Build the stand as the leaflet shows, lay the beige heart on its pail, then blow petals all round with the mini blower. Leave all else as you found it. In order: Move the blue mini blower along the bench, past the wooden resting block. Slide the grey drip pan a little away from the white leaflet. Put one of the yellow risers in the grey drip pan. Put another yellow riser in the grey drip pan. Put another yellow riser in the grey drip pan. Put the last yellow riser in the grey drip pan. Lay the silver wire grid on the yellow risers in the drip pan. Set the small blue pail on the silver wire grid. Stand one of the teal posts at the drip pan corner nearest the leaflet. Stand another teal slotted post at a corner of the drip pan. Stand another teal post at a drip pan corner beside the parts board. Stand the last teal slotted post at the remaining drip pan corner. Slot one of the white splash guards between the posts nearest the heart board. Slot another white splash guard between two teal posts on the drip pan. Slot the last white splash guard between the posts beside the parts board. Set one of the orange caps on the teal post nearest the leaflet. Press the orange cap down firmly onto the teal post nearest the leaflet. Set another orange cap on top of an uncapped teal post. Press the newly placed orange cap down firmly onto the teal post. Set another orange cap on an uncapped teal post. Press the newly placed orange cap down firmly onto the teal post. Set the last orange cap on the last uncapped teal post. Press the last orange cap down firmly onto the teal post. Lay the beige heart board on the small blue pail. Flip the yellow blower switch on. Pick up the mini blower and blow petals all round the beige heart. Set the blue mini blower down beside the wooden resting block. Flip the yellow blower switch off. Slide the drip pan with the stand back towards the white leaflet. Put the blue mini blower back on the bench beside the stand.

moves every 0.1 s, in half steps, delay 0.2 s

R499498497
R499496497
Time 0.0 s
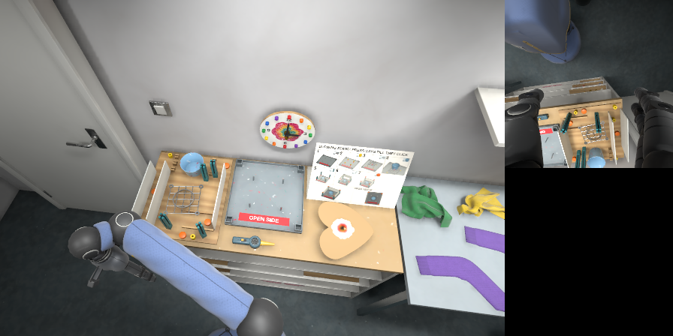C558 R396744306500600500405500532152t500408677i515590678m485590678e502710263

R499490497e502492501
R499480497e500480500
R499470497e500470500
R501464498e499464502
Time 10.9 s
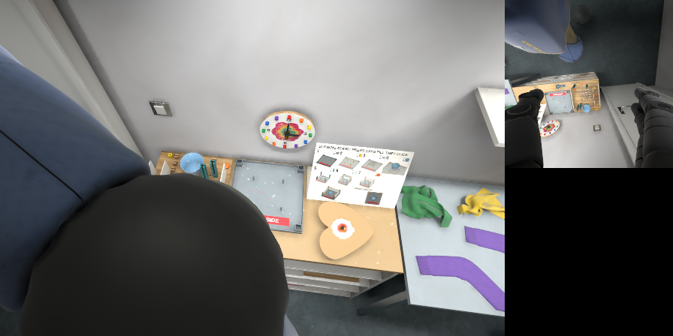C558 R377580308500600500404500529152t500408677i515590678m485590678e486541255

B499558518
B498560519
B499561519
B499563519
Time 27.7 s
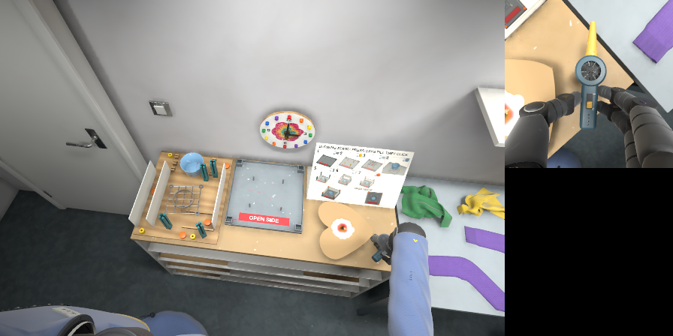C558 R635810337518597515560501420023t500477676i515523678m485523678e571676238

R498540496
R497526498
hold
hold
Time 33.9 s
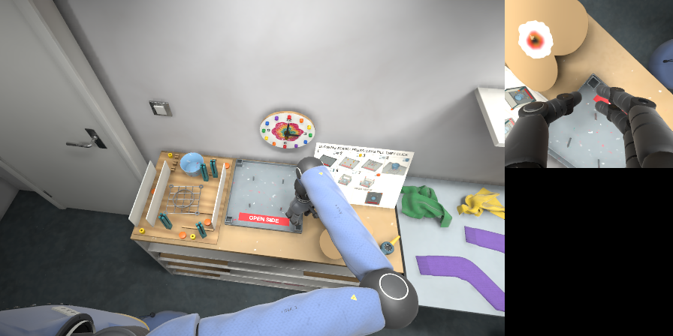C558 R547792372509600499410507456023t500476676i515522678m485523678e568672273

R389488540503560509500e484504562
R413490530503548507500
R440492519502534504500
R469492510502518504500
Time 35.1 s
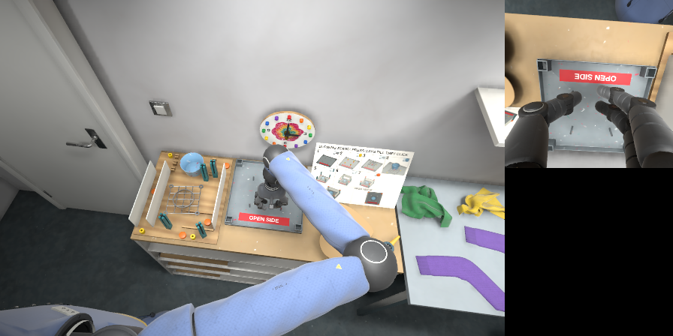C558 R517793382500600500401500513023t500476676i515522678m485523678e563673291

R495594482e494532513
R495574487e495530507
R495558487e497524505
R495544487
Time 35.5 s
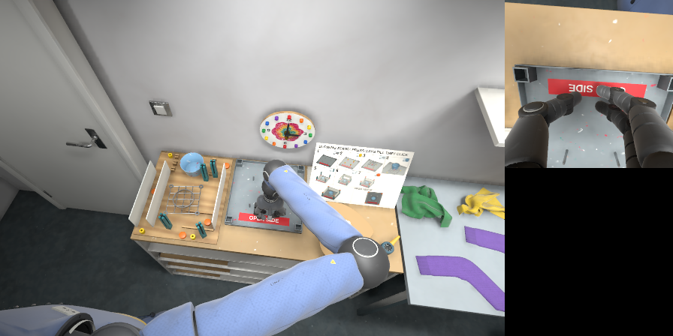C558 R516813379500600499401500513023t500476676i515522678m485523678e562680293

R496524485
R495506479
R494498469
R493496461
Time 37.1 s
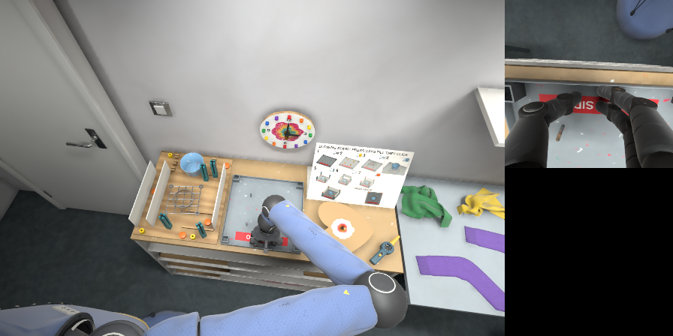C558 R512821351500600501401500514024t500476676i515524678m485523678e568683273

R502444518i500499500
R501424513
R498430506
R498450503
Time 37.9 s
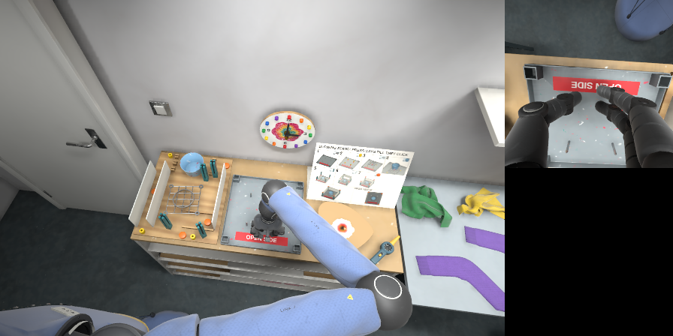C558 R513804356500600500401500513024t500476676i515522678m485523678e568678272

hold
hold
R498472499e503488492
R496446499e504482488
R483426500500496500500e502480494
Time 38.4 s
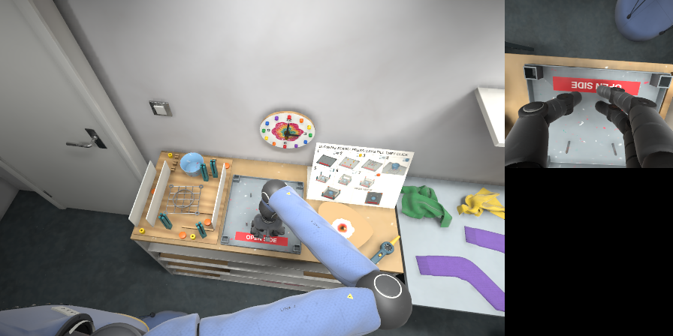C558 R513804356500600500401500513024t500476676i515522678m485523678e568678273

R466418500500490500500e501478503
R441428505500482500500
R415452507498476499500
R392472508498468499500
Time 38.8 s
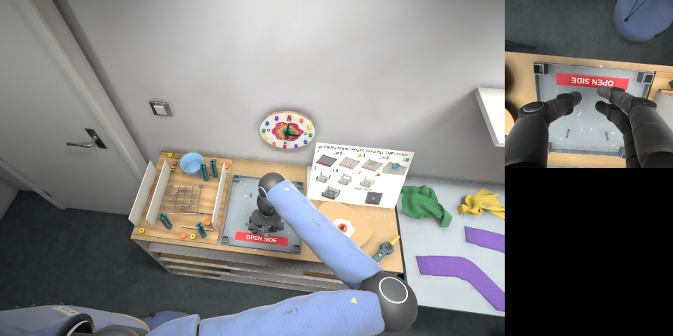C558 R510790356500600501400500509024t500476676i515522678m485523678e568674271

R377486509497462501500e473496595
R369492509499462502500e465494603
R372494509500462500500e459500605
R371494508500462500500e452500611
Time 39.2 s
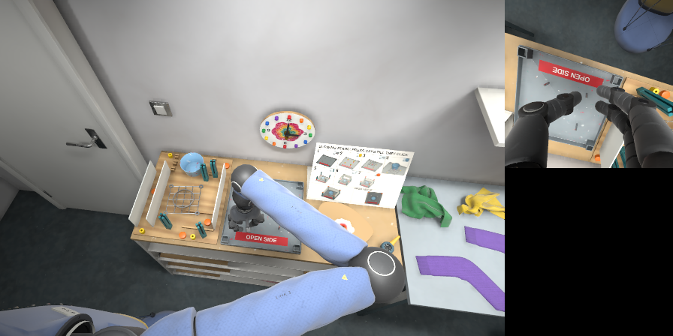C558 R491783357500600500401500490024t500476676i515522678m485523678e564672288

R373492507499462502500e445498608
R371490508499462502500e438500610
R372494509499462502500e425504608
R369494509499460502500e422506609
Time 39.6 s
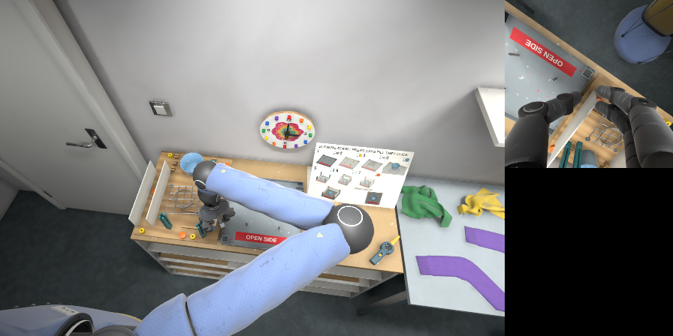C558 R460782360501600500409501458024t500476676i515522678m485523678e551671314

R372494509500462500500e415502604
R373494507502462501500e411502597
R371492508501462503500e405502592
R372492509499462502500e399502586
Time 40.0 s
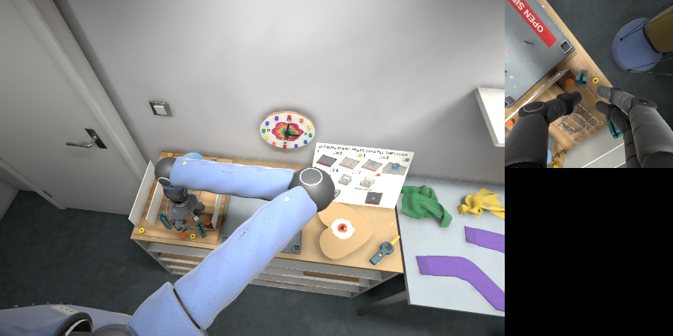C558 R432781362501600500426500433024t500476676i515522678m485523678e532671340

R373494507500462500500e393504581
R378494508500464500500e392500571
R382492508502464501500e392484561
R390506504501466503500e389452552
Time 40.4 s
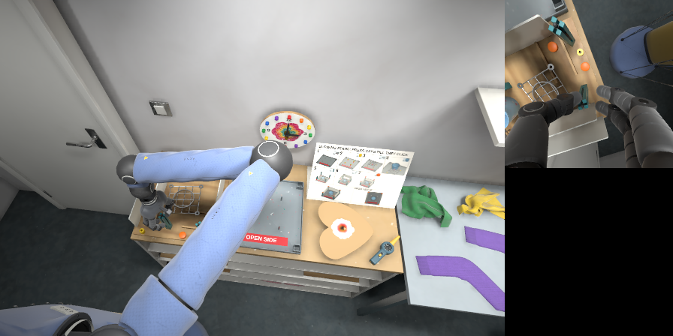C558 R404780364501600499448500414024t500476676i515522678m485523678e506671361

R400520504499470502500e383422546
R422540507502478501500e398444534
R445566506502484501500e430504524
R470590501501490503500e465558515
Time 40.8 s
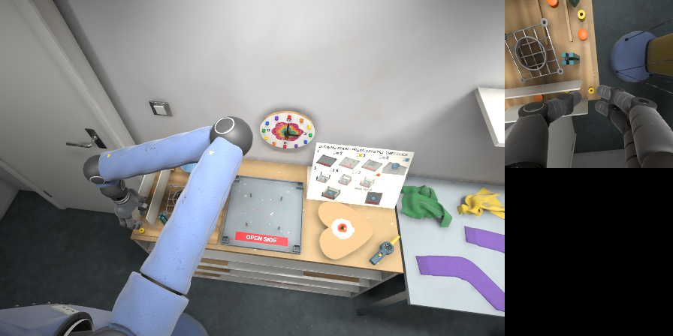C558 R380782365501600499472500404024t500476676i515522678m485523678e478660374

R490600500501496503500
R498586499e509588501
R499560497e514568497
R499530497e509536497
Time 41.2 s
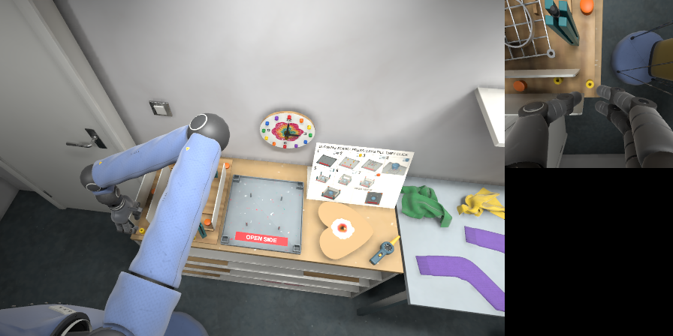C558 R372801366501600499480500402024t500476676i515522678m485523678e466667378

hold
R498500496
hold
hold
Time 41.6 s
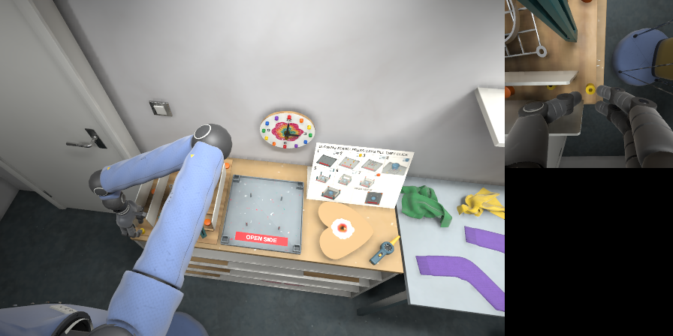C558 R372809366500600500480500402024t500476676i515522678m485523678e467676378

hold
hold
hold
R498500499
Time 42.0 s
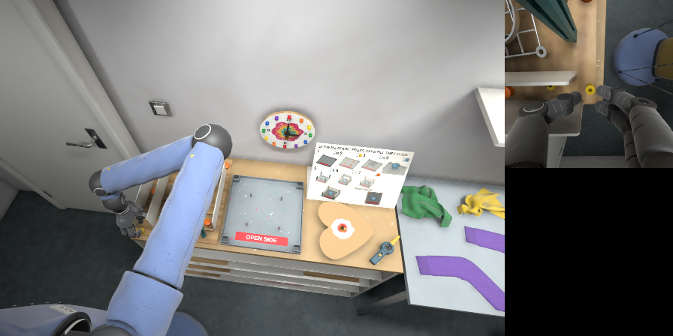C558 R372809366500600500480500402024t500476676i515522678m485523678e467677378

hold
R498498499
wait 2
R498512499
R498528499
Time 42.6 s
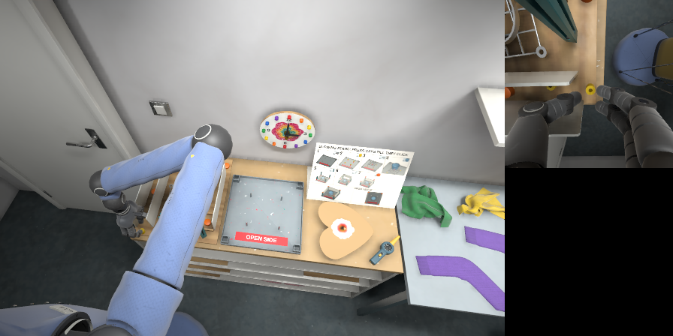C558 R372809366500600500480500402024t500476676i515522678m485523678e467677378

R497536498
R497536498t500503500i500496500m500496500
R499534497t500504500m500495500
R498524499i500496500m500495500
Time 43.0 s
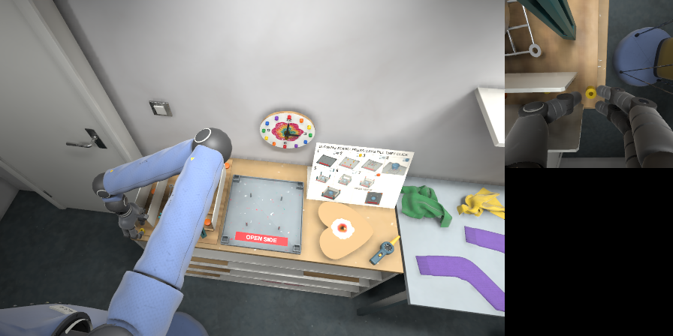C558 R372816366500600500480500402023t500476676i515522678m485523678e467681378

R498512499t500504500i500496500m500495500
Rt500504500i500496500m500495500
Rt500504500i500496500m500495500
Rt500499500i500501500m500494500
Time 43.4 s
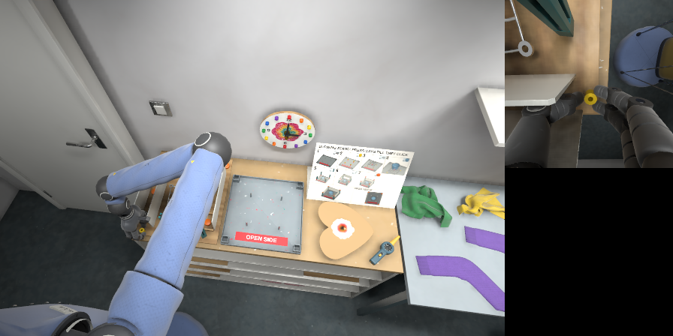C558 R372821366500600500480500402013t500481676i515517678m485516678e466685378

Rt500503499i500498499m500497499
Rt500508497i500494498m500495497
Rt500509497
hold
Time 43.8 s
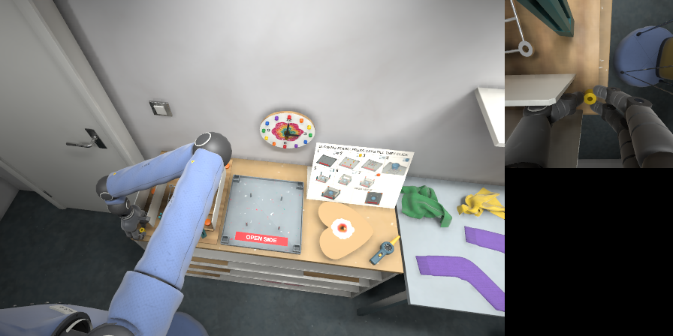C558 R372820366500600500480500402011t500481676i515516678m485514679e466685378

Ri500494498m500494498
Rt500507497
R498494496t500508497
R498472496i500493498
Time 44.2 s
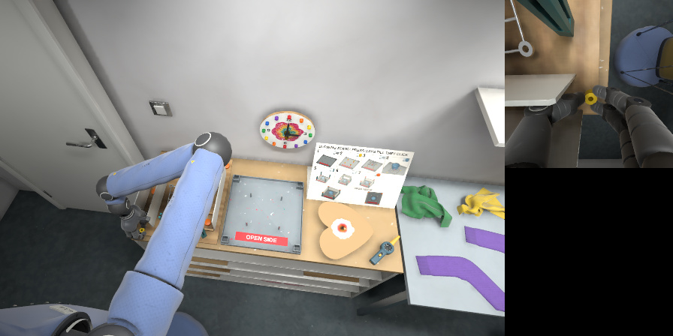C558 R372820366500600500480500402009t500483676i515515678m485514678e466685378

R498442499
R498408499t500508497e512432501
R498382499t500509496i500493497m500493497
R500370500t500510496i500492497m500492497
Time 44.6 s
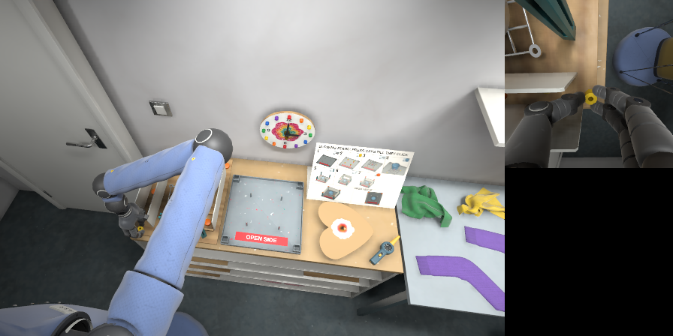C558 R372812366500600500480500402008t500483676i515515678m485514678e467681378

R506374502i500491497e525408488
R525394505e543418481
R546422510e560442473
R575458518e586468464
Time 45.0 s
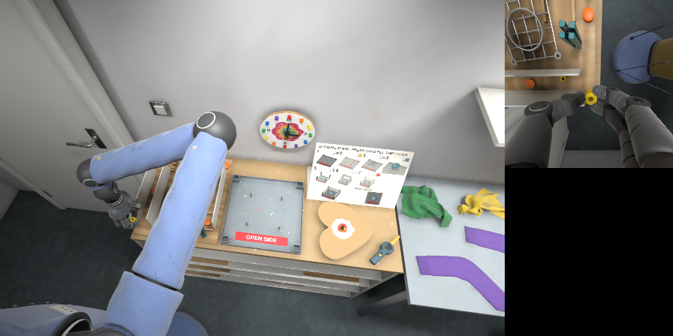C558 R374785367500600501480501402008t500484676i515515678m485513678e471661377

R598490524e601490456
R614510525e610502447
R624518528
R626522529
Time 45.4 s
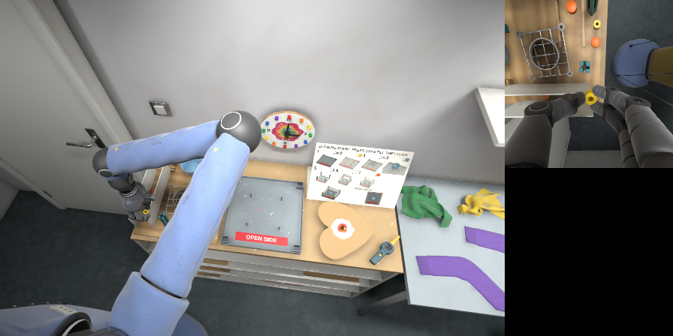C558 R392778371500600500480500402008t500484676i515515678m485513678e488653369

R624522528e603514433
R625522531e598510429
R623522529e592512427
R626524529e586516426
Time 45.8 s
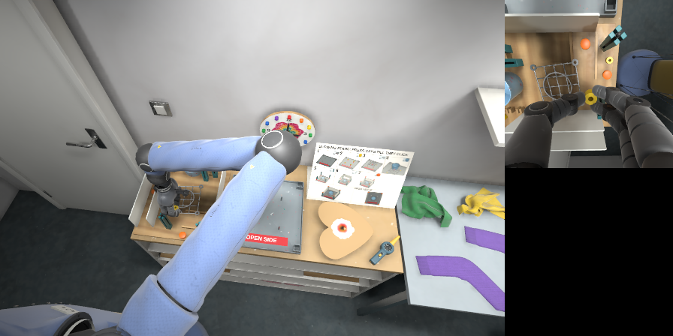C558 R420784378499600500480499402008t500484676i515515678m485513678e513655355

R628522530e579514425
R626522529e569514429
R626520529e563512430
R626522529e554514436
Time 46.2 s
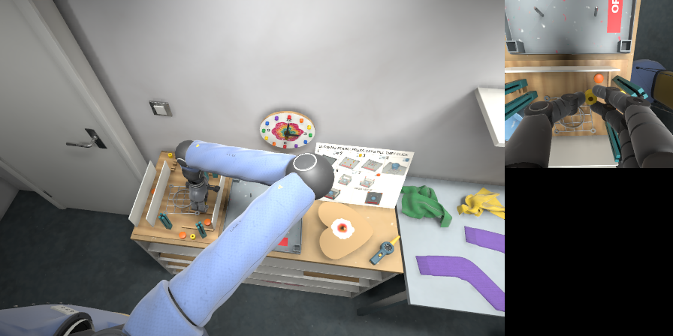C558 R449789385499600499480499402008t500484676i515515678m485513678e532658339

R625520531e544512443
R625522531e538512449
R626522529e537514450
R626520529e527512461
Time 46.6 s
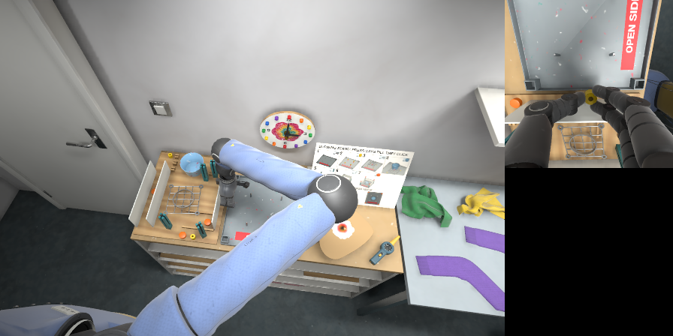C558 R477795393499600499480499402008t500484676i515515678m485513678e543660325

R626522529e524514465
R626522529e517518473
R623518529e511514484
R620520527501500498500e506516492
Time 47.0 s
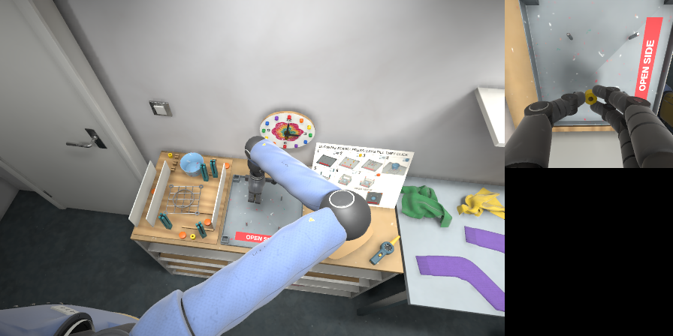C558 R506800400499600499480499402008t500484676i515515678m485513678e550663316

R605518527e503512499
R569528513
R530526509e497528508
R504520501
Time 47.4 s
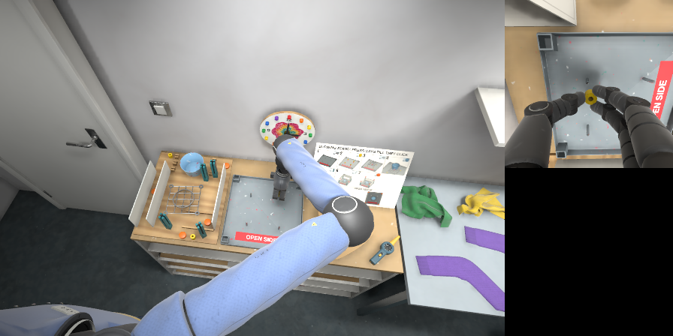C558 R531806406499600499480499402008t500484676i515515678m485513678e552665313

hold
hold
R497496498
hold
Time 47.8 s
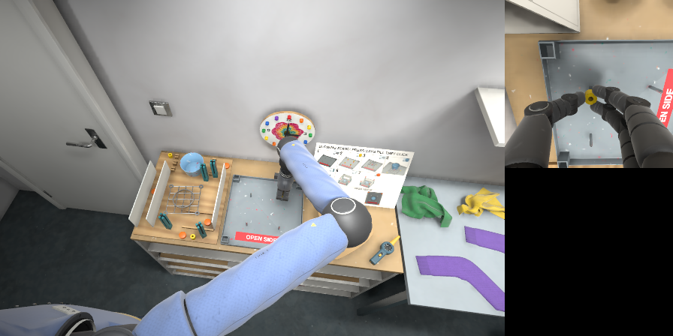C558 R534809407500600500480500402008t500484676i515515678m485513678e552668314

hold
Ri500491496
hold
hold
hold
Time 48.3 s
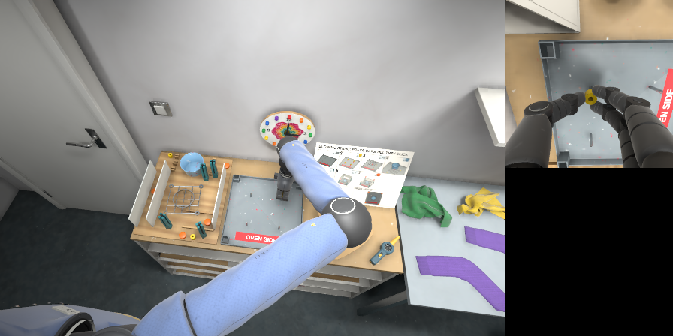C558 R534809407500600500480500402008t500484676i515515678m485513678e552668314

hold
hold
R497496498
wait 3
R498506496
R496518495
R496526495
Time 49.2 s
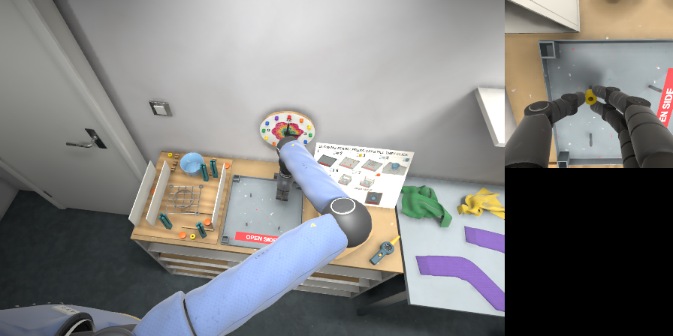C558 R533809407500600500480500402008t500483676i515515678m485513678e552668314

R498526496
R498526499
R498526499
R497524498
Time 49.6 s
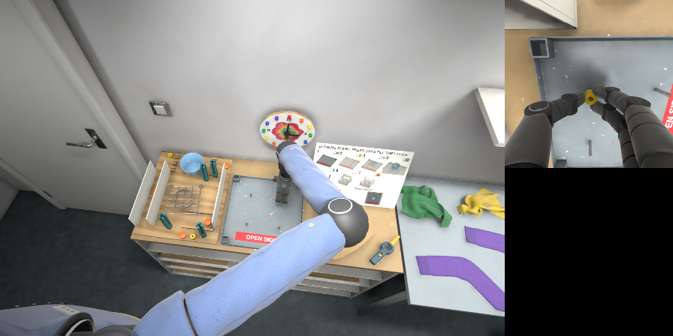C558 R533816406500600500480500402008t500483676i515515678m485513678e551671315

R497520498
R498510499
hold
hold
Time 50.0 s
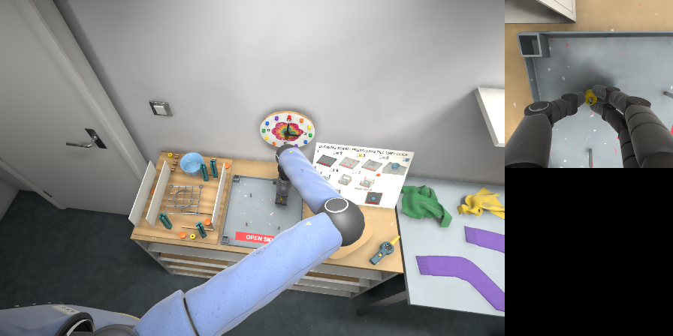C558 R533821406500600500480500402008t500483676i515515678m485513678e550674316

hold
R498496496t500505498i500495498m500496499
Rt500500501i500499500m500499500
Rt500499500i500501500m500502500
R498496499t500498500i500503500m500503500
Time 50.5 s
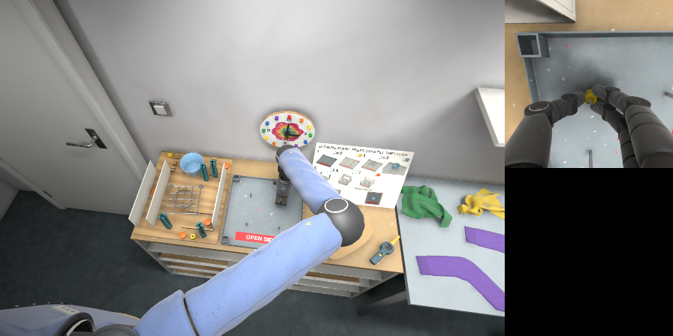C558 R533821406500600500480500402008t500483676i515515678m485513678e550675316

Rt500497499i500504500m500504500
Rt500494500i500507500m500508500
Rm500507500
hold
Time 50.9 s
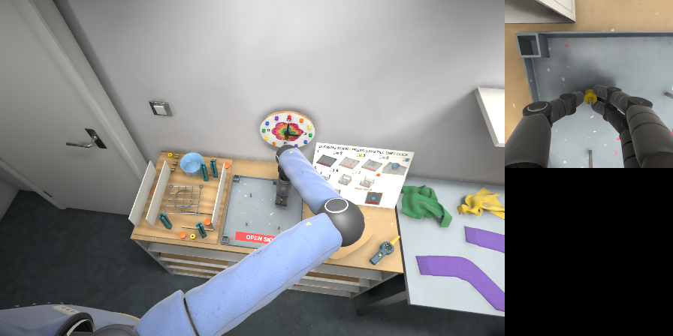C558 R533821406500600500480500402014t500480676i515518678m485516678e550675316

hold
hold
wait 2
R497472498
R495446497
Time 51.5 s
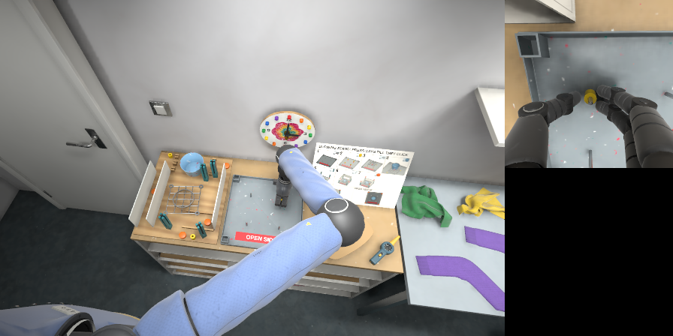C558 R533821406500600500480500402025t500475677i515523678m485523678e550675316

R486424493500498500500
R472414488500494500500m500499500e509460484
R448420476498490499500t500501500i500499500e507460486
R425434468499486497500e504470491
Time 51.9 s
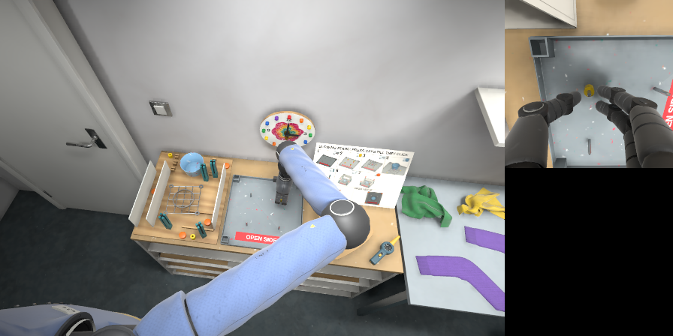C558 R533814406500600500480500402025t500475677i515523678m485523678e552670313

R406456459499484497500e501482496
R392468452498480499500e498488503
R387474449498478499500e493488510
R384472449498478499500
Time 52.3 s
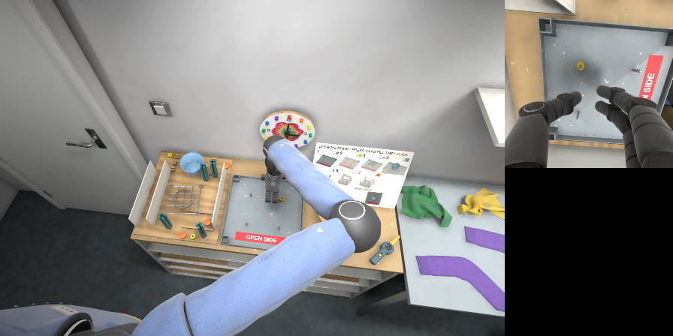C558 R520799400501600501489501401024t500476676i515523678m485522678e554662309

R382476445497478498500
R383472448499478497500
R386474447499478497500e477488537
R384474449498478499500e472484544
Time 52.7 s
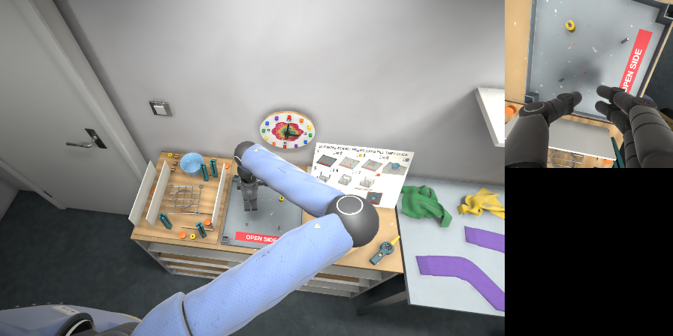C558 R492793388503600501507501400023t500476676i515522678m485522678e552659312

R386474450498480499500e464486553
R383474448498478499500e457486558
R383474448498478499500e451486563
R384474449498478499500e443486568
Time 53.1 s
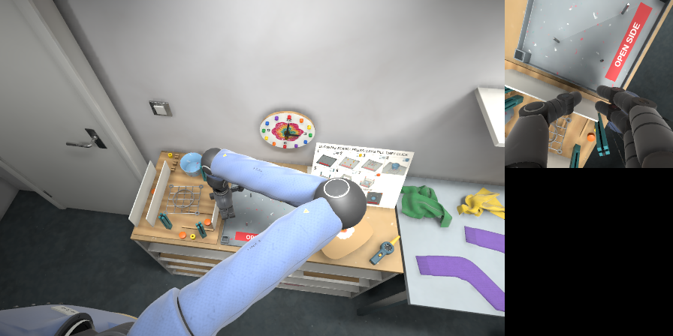C558 R471788378505600503521501402023t500476676i515522678m485522678e545656323

R387474449499478497500e435486572
R393482450499480497500e427490574
R414506462498484499500e441506561
R439530472497490501500
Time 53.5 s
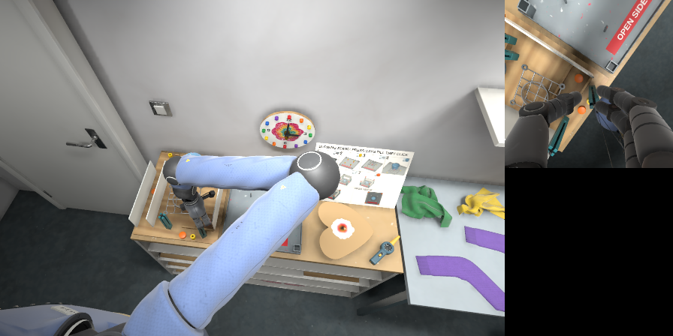C558 R443782365507600504540501408023t500476676i515522678m485522678e531651339

R470542484499496502500
R490540493
R499522497
R498504499500500500500
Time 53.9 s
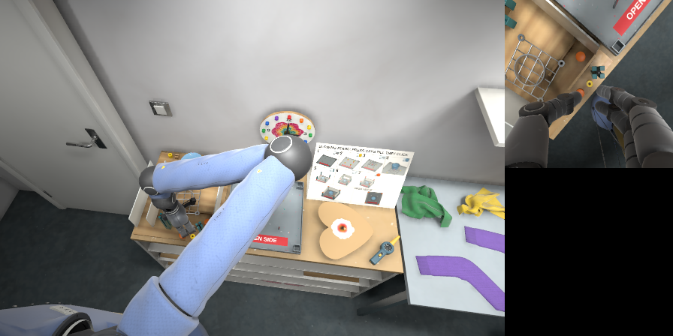C558 R430787359508600504547500412023t500476676i515522678m485522678e519655350

hold
hold
hold
hold
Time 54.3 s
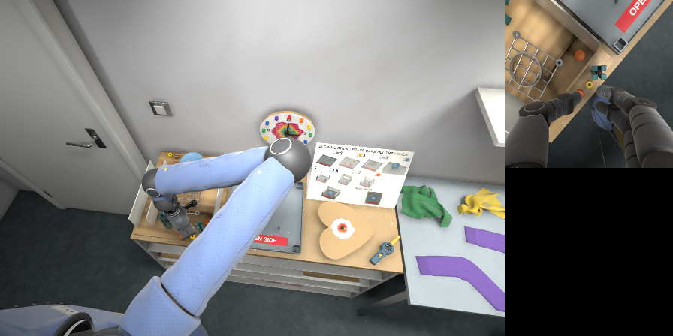C558 R430790359507600504547500412023t500476676i515522678m485522678e519658351

hold
hold
hold
R497498498
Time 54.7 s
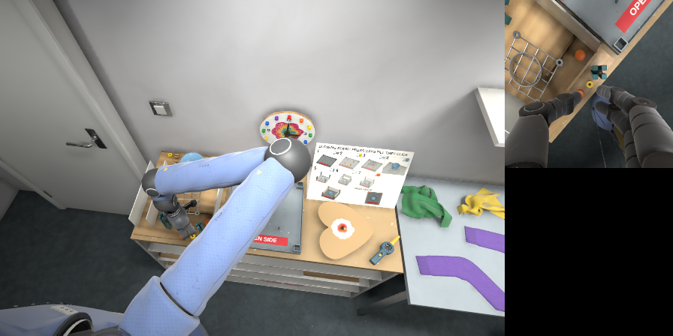C558 R430790359507600504547500412023t500476676i515522678m485522678e519658351

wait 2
R498520499
R500542500
R500552500501498498500e495538507
R498556499e495540507
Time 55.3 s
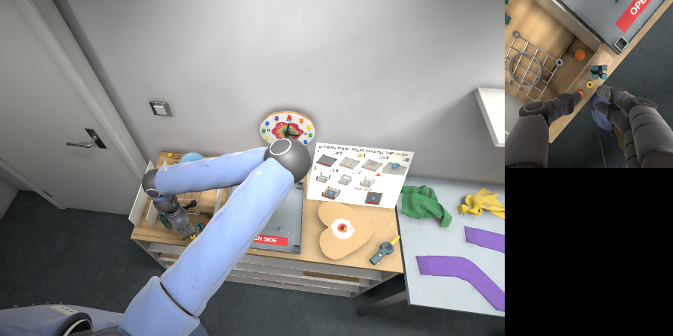C558 R430792359507600504547500412023t500476676i515522678m485522678e519659351

R498556499e502542501
R497554498
R497556498
R499556497t500504500i500496500m500496500
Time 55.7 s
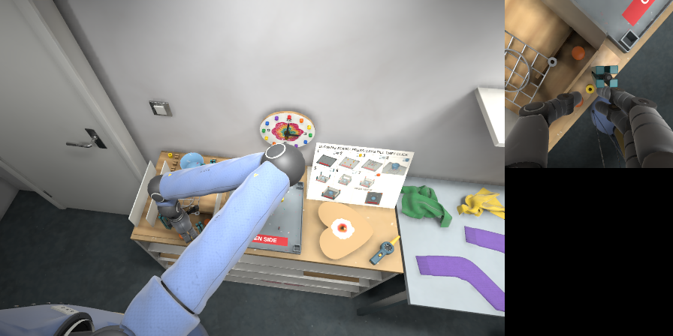C558 R430805359508600504548499412023t500476676i515522678m485522678e517668354

R499550497t500505500m500495500
R497540498t500505500i500495500m500495500
R497522498t500505500i500495500m500495500
R498504499t500505500i500495500m500495500
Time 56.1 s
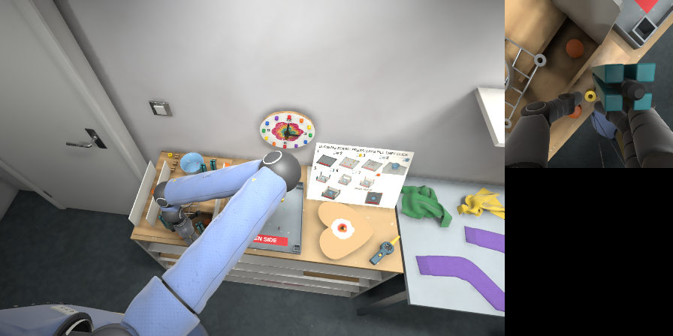C558 R430818359508600504548499412018t500479676i515520678m485520678e516678354

Rt500499500i500499500m500495500
Rt500503499i500498499m500498499
Rt500508497i500495498m500496498
Rt500511496i500493498m500494497
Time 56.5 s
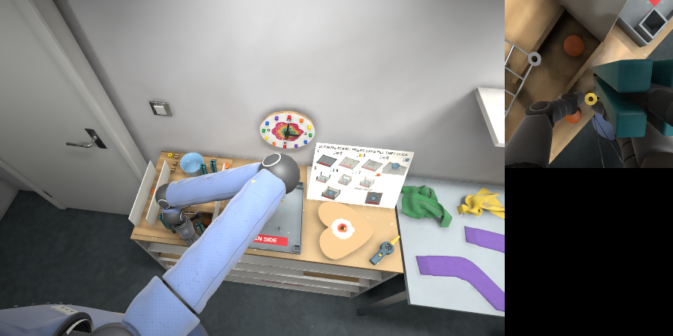C558 R430821359508600504548500412011t500482677i515516678m485515679e515680354

Rt500508497i500495498m500495498
Rt500508497i500493498m500493498
hold
hold
